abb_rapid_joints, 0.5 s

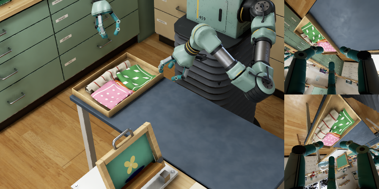R joints 57 72 -32 114 -107 105 96, 437 -313 195, 25 51 -82, -10 86 50, 50, tips 0 -33 146, 28 17 146, -29 17 147. L joints 69 33 -45 123 -135 113 131, 456 55 183, 23 -53 -82, 10 85 -52, 51, tips 0 33 147, 29 -17 147, -29 -17 147. Torso joints 302. Base. Camera 1540 979 1324, -53 -53 -66, -68 74 -5
T_ROB_R: MoveAbsJ [57.5,71.5,-31.6,114.2,-107.0,105.5,96.2], vmax, fine, tool0;
T_ROB_R: g_MoveTo 50.1;
T_ROB_R: Set_thumb [0.0,-33.0,146.4];
T_ROB_R: Set_index [28.4,16.6,146.3];
T_ROB_R: Set_middle [-28.8,16.6,146.6];
T_ROB_L: MoveAbsJ [69.0,33.2,-45.4,123.2,-134.8,113.4,131.0], vmax, fine, tool0;
T_ROB_L: g_MoveTo 50.5;
T_ROB_L: Set_thumb [0.0,33.4,147.0];
T_ROB_L: Set_index [28.7,-16.6,146.5];
T_ROB_L: Set_middle [-28.7,-16.6,146.9];
Set_torso [302.1];
Set_base [0.0,0.0,0.0];

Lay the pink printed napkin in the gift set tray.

T_ROB_R: MoveAbsJ [45.9,96.8,-25.3,131.4,-85.6,82.1,102.8], vmax, fine, tool0;
T_ROB_R: g_MoveTo 50.3;
T_ROB_R: Set_thumb [0.0,-32.6,146.4];
T_ROB_R: Set_index [28.1,16.0,146.2];
T_ROB_R: Set_middle [-28.3,16.2,146.6];
T_ROB_L: MoveAbsJ [68.5,44.2,-36.3,137.8,-127.7,117.5,134.5], vmax, fine, tool0;
T_ROB_L: g_MoveTo 50.3;
T_ROB_L: Set_thumb [0.0,33.5,147.0];
T_ROB_L: Set_index [29.1,-16.6,146.5];
T_ROB_L: Set_middle [-28.8,-16.7,146.8];
